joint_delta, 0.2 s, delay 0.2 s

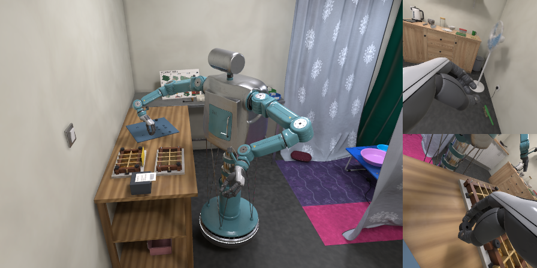R joints 28 74 -37 71 -65 86 66, 337 -494 103, 0 0 -100, -14 99 0, 17, tips 16 28 124, 23 60 125, 6 61 125. L joints 82 81 -108 122 0 -62 172, 505 422 222, 78 -25 -57, -31 -95 0, 13, tips 15 -33 124, 21 -61 125, 4 -61 125. Torso joints 369. Base. Camera 1194 1091 1020, -57 -68 -47, -76 65 -1

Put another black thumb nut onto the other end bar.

R500500500499500500500485t501519494i499491497m500491496 L500500500500500500500499t500500500i500500500m500501500 B506565503
